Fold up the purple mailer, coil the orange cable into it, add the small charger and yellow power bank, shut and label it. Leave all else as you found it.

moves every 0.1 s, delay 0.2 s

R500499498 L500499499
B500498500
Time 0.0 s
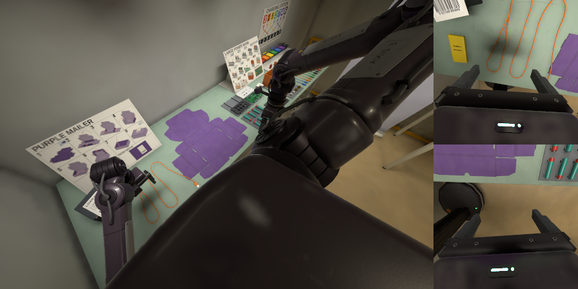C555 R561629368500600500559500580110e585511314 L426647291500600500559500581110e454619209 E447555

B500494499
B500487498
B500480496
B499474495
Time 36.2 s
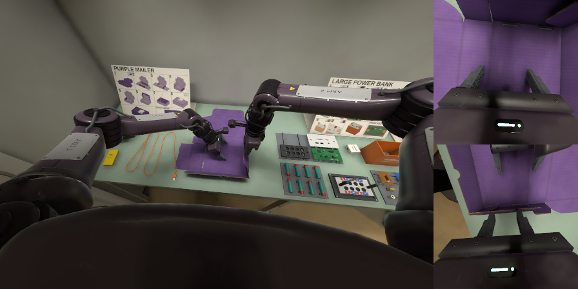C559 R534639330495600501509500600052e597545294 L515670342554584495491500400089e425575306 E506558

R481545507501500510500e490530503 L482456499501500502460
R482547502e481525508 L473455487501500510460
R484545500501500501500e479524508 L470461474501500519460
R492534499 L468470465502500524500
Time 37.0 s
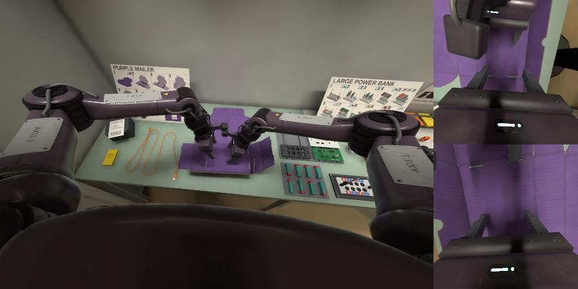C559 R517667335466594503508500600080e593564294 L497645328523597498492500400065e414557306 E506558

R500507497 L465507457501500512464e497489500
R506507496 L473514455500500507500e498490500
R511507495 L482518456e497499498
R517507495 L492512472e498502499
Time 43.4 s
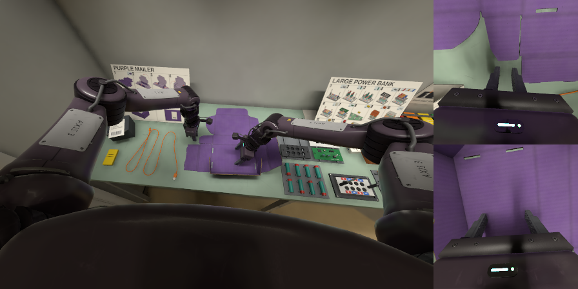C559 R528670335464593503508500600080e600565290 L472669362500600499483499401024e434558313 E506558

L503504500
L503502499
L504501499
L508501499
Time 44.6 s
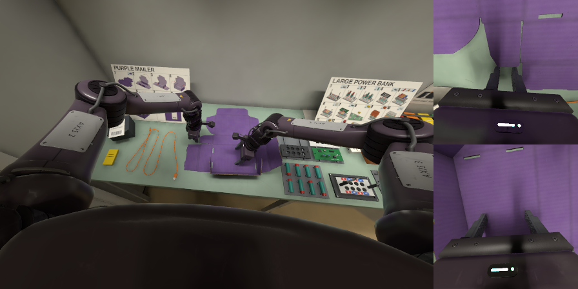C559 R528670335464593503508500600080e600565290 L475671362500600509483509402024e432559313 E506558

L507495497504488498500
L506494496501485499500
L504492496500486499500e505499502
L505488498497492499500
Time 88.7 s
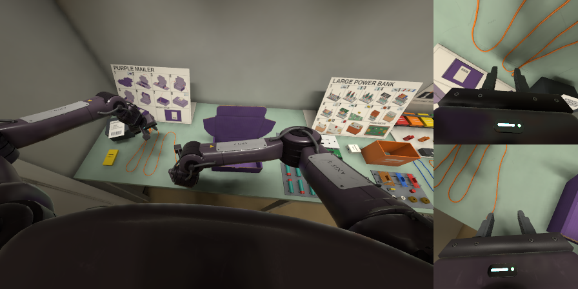C559 R462653312474583549589501546050e555581296 L414656367499594534408513462034e386558281 E506558

R492502497 L492500508501508504500
R502499498501499501500
hold
hold
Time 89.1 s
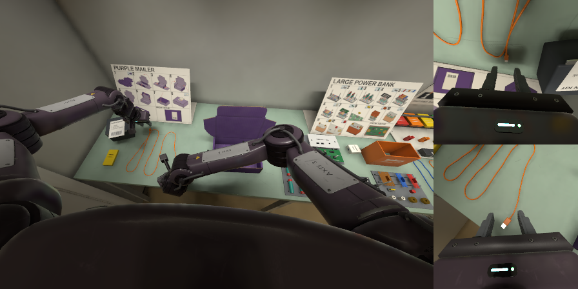C559 R450658308466579551583499556050e547579295 L404659378498594534400500495034e392559288 E506558

hold
hold
L502499498
L502499497
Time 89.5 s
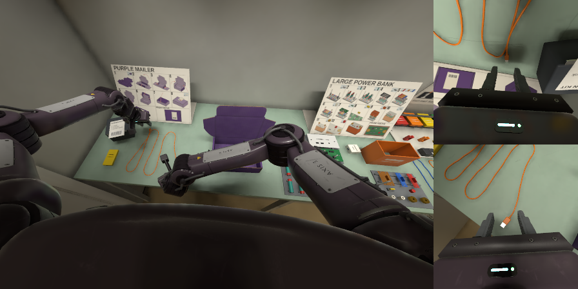C559 R450658309465579551583500556050e547578296 L403659378498594535400500494034e391559288 E506558

R502499499
hold
L501499498
hold
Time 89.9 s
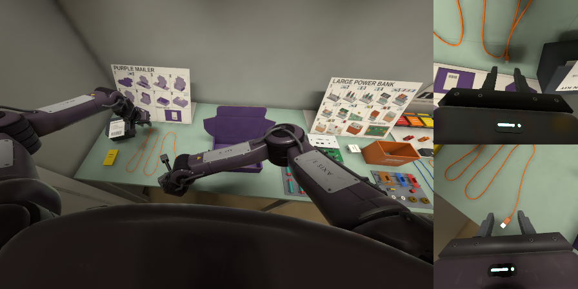C559 R451658309465579551583500556050e547578296 L403659378498594535400500494034e391559288 E506558

R501504499500500500496 L501504501500499500487
R501513499 L500514508500497500500
R501519500 L500522511500497500500
R501519500 L501522508
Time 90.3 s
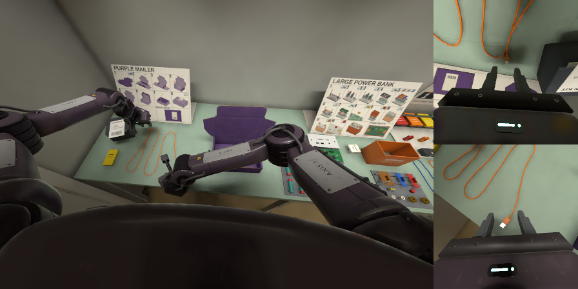C559 R451660309466579551583500556050e547578296 L404661379497594534400500493034e392559288 E506558

R501516499e498508496 L501517503
R500512498e500510495 L500511499
R501509498 L500506496
R501506498 L501501495
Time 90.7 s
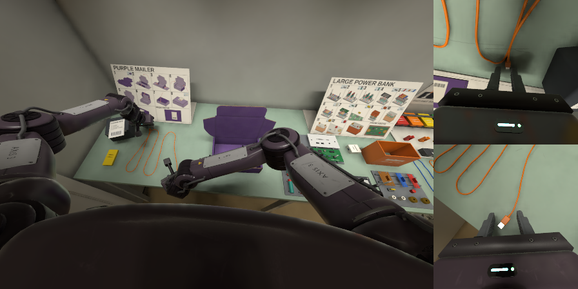C559 R451667309466579551583500556046e545581294 L403670382497594534400500491021e398565293 E506558

R501503499 L502499495
L501499496
hold
hold
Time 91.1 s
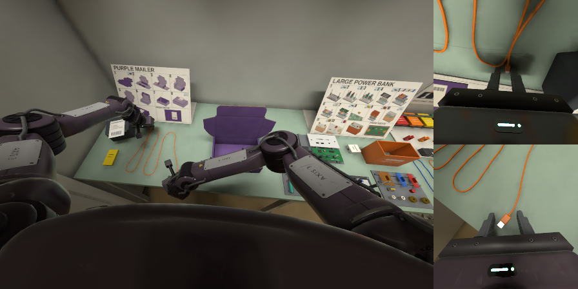C559 R451670309466579551583500556046e545583293 L403671381497594534400500491021e398566293 E506558

R501499499500500500460 L501499498500500500478
R501499499500500500460
R501499499500500500460
L500499498
R500499499500500500467
hold
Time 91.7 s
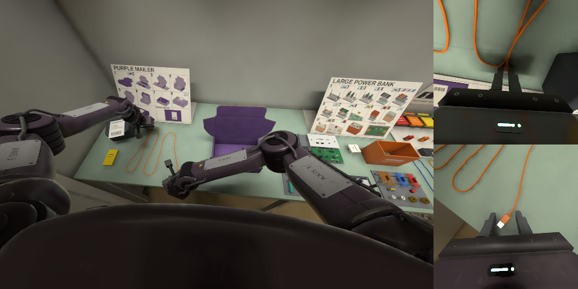C559 R451670309466579551583500557033e545583293 L403671380497594534400500491010e398566293 E506558

hold
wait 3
R501499498
hold
hold
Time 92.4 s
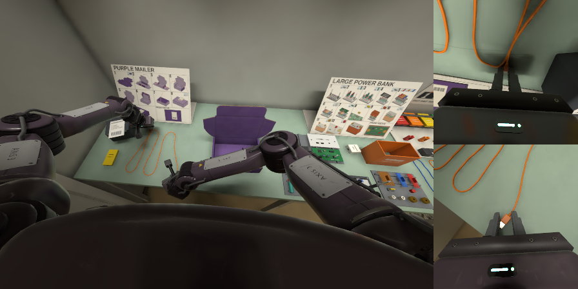C559 R450670309466579551583500556024e545583293 L403671380497594534400500491010e398566293 E506558

hold
R502487500 L501487498
R502475500 L501475496
R503468501500501499500 L501466493501499498500
R503464501e506496503 L502463488502498497500
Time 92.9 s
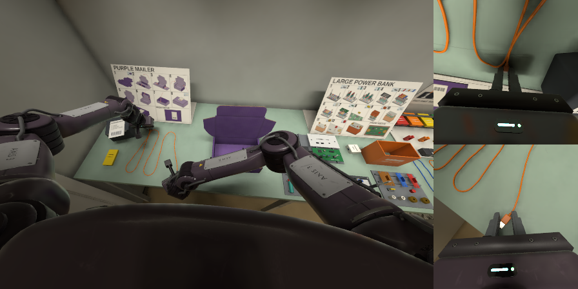C559 R451668309466579550582500557024e546583294 L403669380497594534400500491010e397565292 E506558

R504458502501498501500e511490507 L502458482503498494500
R506453504503495503500e518485510 L502453478504498492500
R508448506503494504500e521482510 L502447472505497490500
R508444507502494503500e518483508 L503443468506496489500
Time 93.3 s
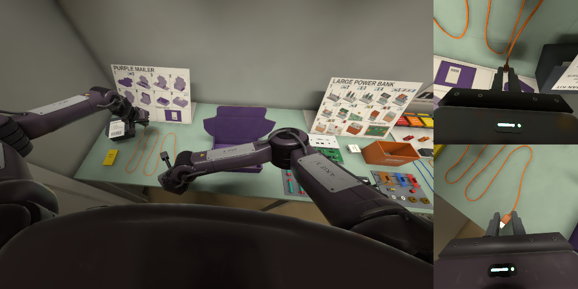C559 R452652310465579550582500557024e551580296 L404653376500593537401505489010e387557283 E506558

R509442507503495501500e513484507 L503440466506496488500
R510441507503495500500e508482507 L503439466506496487500
R510440507504495500500e505478507 L503439468507496487500
R511440507505494499500e506465510 L503439469506496487500
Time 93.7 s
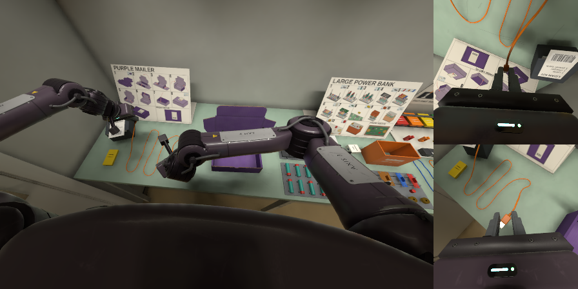C559 R455629313457575550576500565024e559573299 L404629363512588546404521484010e376549261 E506558

R512438506507492499500e511442511 L503437472506495487500
R514437505509490500500e521439506 L502436474506494488500
R515437504511489500500e527445499 L502436476505494488500e502506468
R516436503512489500500e526456495 L503435478505494487500
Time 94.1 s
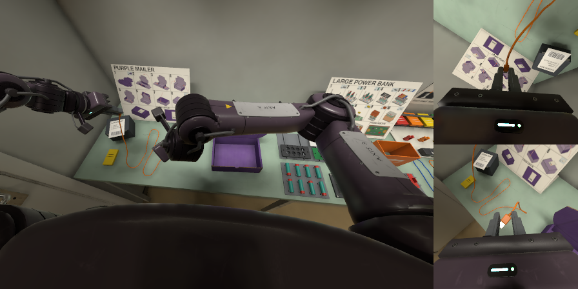C559 R460602317452571552570495572024e564556304 L405602350524579556411541481010e373546238 E506558

R516436503513489499500e526467492 L502435479505494487500
R515437504513489499500e527466488 L501436479505494487500
R515436504513491498500e527462485 L501435480506494486500
R517436503513492498500e524467483 L502435481506494486500
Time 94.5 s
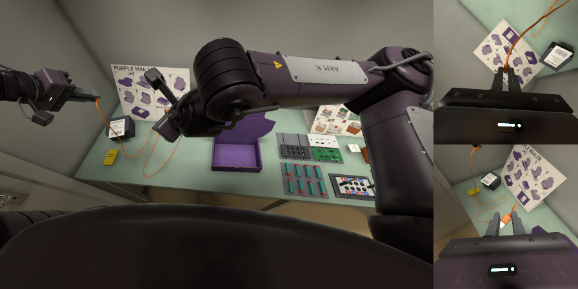C559 R466574319444562555557481580024e576536302 L405575340531569565422557476010e374549225 E506558

R519438502513493498500 L502436482506495485500e501501496
R522440502513495498500 L502438485507495485500e500497496
R526443502513497498500 L502441489507496485500
R529445502513498499500 L502443492507497486500
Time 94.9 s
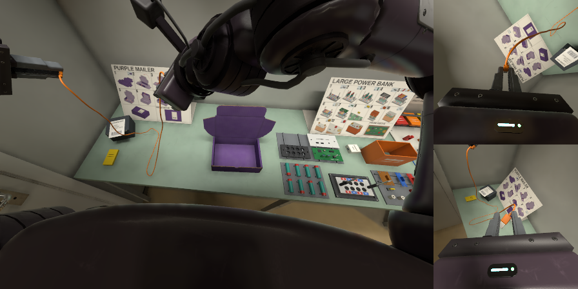C559 R473547321438553558545463581024e587522295 L405547332538556574438574476010e375552221 E506558

R532447503513500500500e528484474 L503445495508498486500
R534448502513501500500e529483470 L503448497508499486500
R536448500512501500500e525489473 L502448498507499486500
R536449500512502500500e521495478 L502449498507499486500
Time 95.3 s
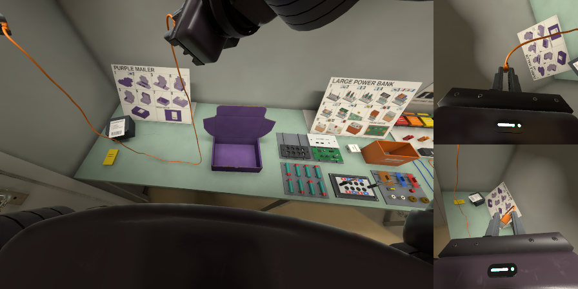C559 R485522322437542566542447574024e598515286 L406523329544539581456588482010e375552223 E506558

R537451501512502499500e519498479 L503450499506499487500
R537453501511502498500e517499480 L504452499506499487500
R540457501510502498500 L506456499505499488500
R543461500510503498500 L507460498505499489500
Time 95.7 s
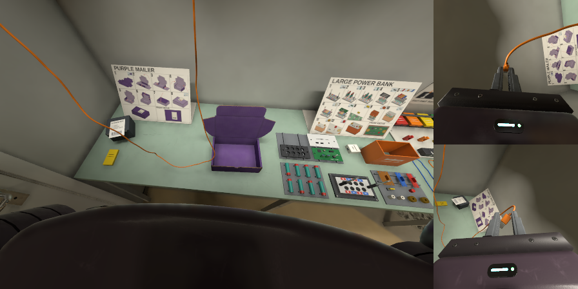C559 R501501323439529574543434562024e609512275 L406501329549521585476597490010e373550230 E506558

R547469499509503497500 L511468498504500491500
R550476498507502496500 L514475497502501492500
R553482498505501495500 L517482497501501493500
R555487499504502495500e520515474 L520487498501501495500
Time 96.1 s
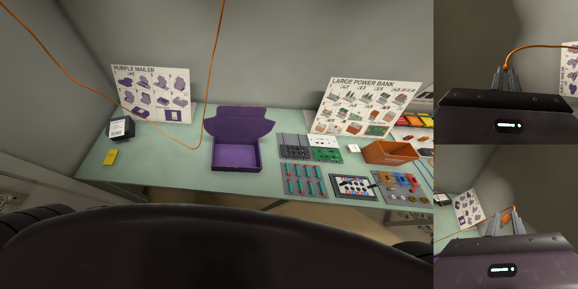C559 R519484324443521579542424550024e617514266 L409484329551507586492600497010e372547237 E506558

R555490498505502495500 L522489498501502495500
R553491497505502495500 L526491497500502495500
R547494498503501496500 L533493497499502496500
R539496499502501496500 L541495498498502496500
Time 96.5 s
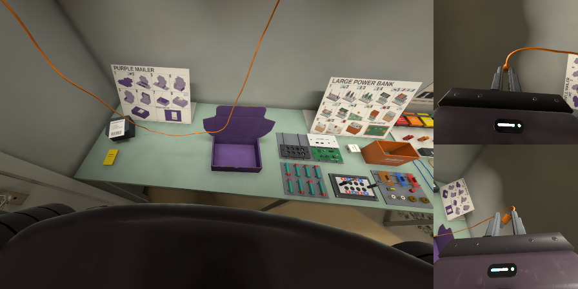C559 R542477324446518582537417543024e625521255 L417478329553501585502600498010e372546241 E506558

R528498500502501497500 L553498498497502495500
R518500500502502497500 L565500497495502495500
R508503500501502497500 L575502497494501495500e510475544
R500505500500501497500e501498495 L580505497492501495500e518465549
